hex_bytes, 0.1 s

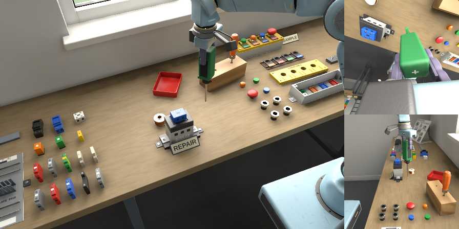R 69 471 690, -1 100 0, 54 0 84, 41. Base. Camera 727, -4 71 70, 100 6 0

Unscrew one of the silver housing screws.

7B56F78377FE80F7668E5800800800
